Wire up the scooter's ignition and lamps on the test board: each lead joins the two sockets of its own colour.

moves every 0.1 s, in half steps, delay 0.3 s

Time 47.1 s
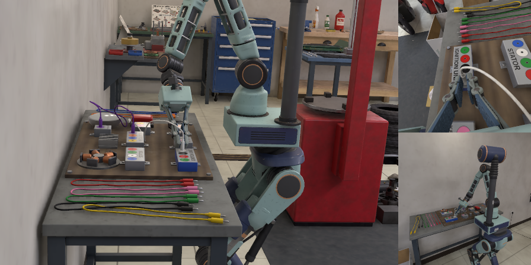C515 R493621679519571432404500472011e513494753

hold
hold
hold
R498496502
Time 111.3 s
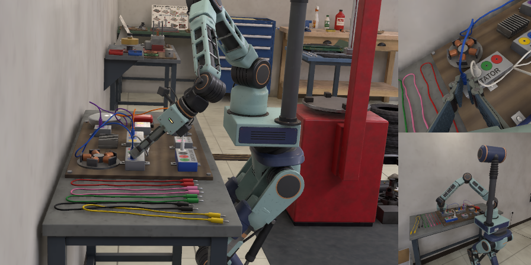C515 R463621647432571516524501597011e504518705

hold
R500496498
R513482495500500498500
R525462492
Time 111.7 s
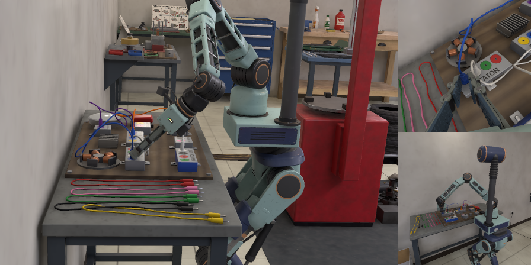C515 R463621647433573517524500597018e504518706

R535440491499500494500
R537424492499498488500
R537414492498498480500e510464543
R535410491499496474500e503468547
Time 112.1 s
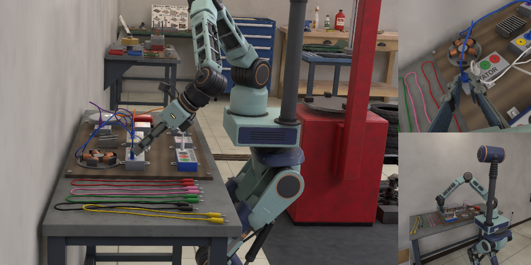C515 R466617646434573516524500597018e505516707

R529430491499494468500
R525454488499494466500
R517480488498494464500
R513498487498494464500
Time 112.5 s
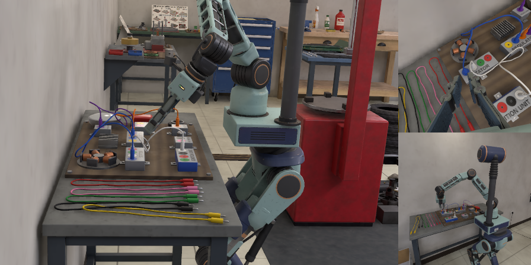C515 R474599644444582514521498598018e508508715

R511506487498494464500
R511508487498494464500
R509508487498494464500
R509508489498494464500
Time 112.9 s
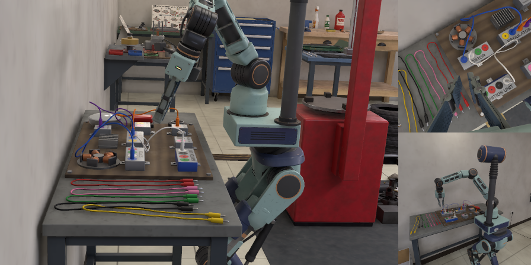C515 R478592641467594511516494599018e504508720

R509508487498494464500e454542495
R509508487498494464500e454548493
R509510489498494464500
R511510489498494464500
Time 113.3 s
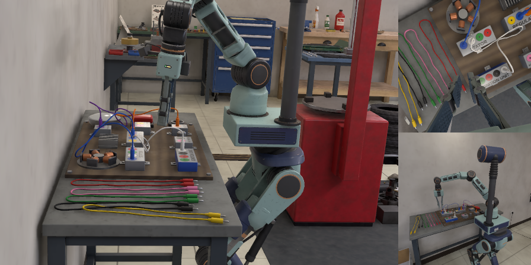C515 R481594639494599508509493599018e496514720

R511510487497494466500
R511510487498494464500
R509510487498494464500
R509512487498494464500
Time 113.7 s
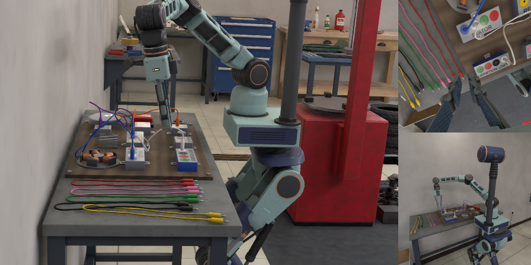C515 R483595636521598506503493600018e487525717

R511518487497494466500
R509530489497494466500
R507554491497494466500
R505578492497494470500
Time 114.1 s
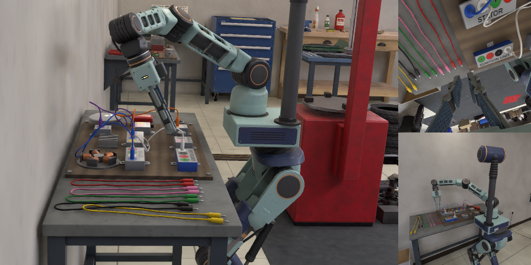C515 R485597633546588506496495600018e481537712

R503584494498496478500
R500578498499498486500e493570485
R498560500499500492500
R498542500500500496500
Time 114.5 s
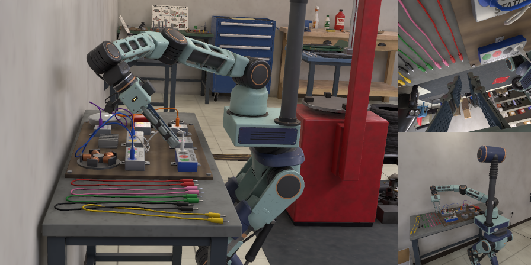C515 R487608631567574507491499600018e478555705

R500522500500500498500
R500508500
hold
hold
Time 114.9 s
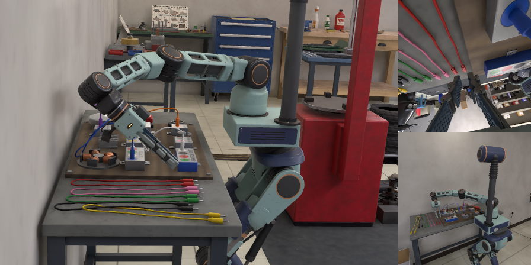C515 R487622630573568507490500600018e478566702

R514510499500498502500
R526522501
R530526501
R524524502
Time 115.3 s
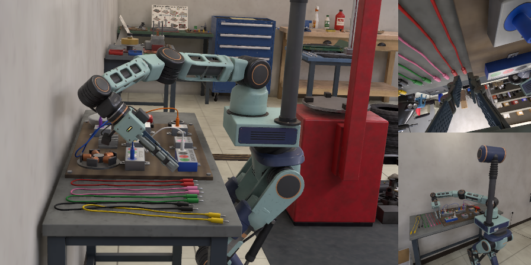C515 R487623630573568507490500599018e478567702

R520522502
R518520502
R516518502
R514516501
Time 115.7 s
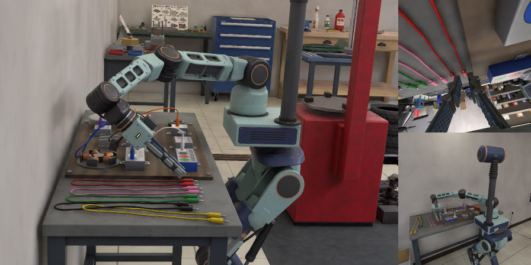C515 R493628631572568508489500599018e476566705

hold
R504506500500498500491
R504506498500498500483
R504506498500500500500
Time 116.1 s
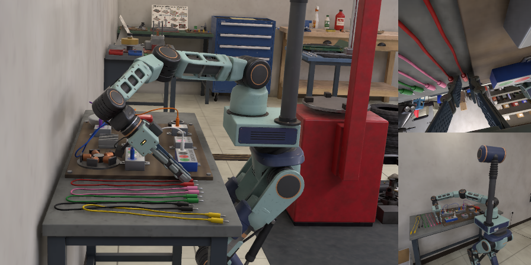C515 R496632631573568508489500599018e474566707

hold
hold
hold
R502482498502502504500
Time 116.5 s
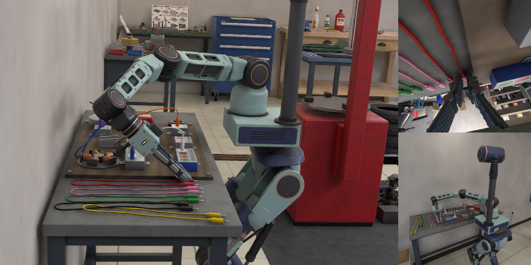C515 R496632631572568508489500599011e475566706

R502456498501502508500
R502424498501502514500e503442514
R502406500502504516500
R502398502504504519500
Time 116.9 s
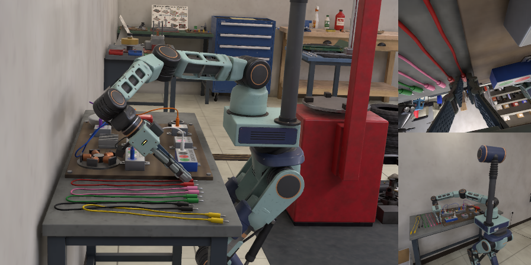C515 R496631631572569508489499599010e475565707

R500392502504506521500
R495400510504508524500
R486412521505508531500e527416527
R477442528507508535500e527428531
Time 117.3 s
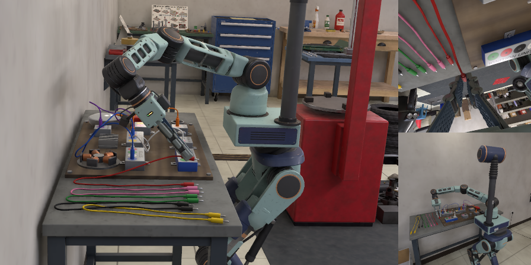C515 R497612631563577508492497600010e477550710

R471470531507510535500
R466486537506510537500
R464492539506510537500
R464496537506510537500
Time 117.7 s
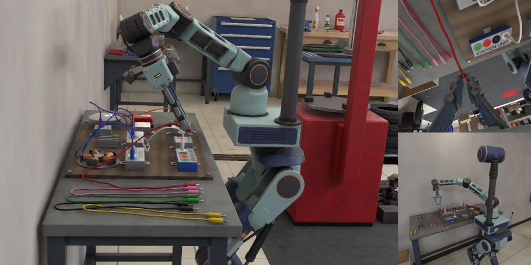C515 R494594635544589507499492600010e483531716

R464498537506510537500
R466498539506508537500
R464498539506508537500e534458525
R464498537504510537500e532464521
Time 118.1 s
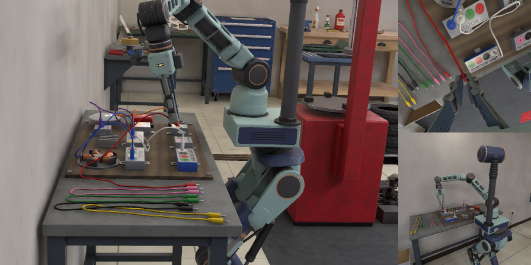C515 R486592643519598509510489599010e489518723

R464500537504510537500
R466500537507510535500
R464498537506510537500
R464498537506510537500
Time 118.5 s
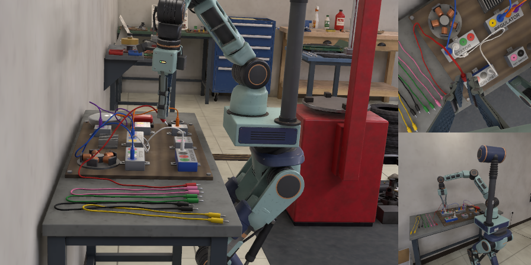C515 R478592652492599512520489597010e497509729

R464500537506510537500
R464504537507508535500
R462512536506510537500
R469540531505510533500e500508480
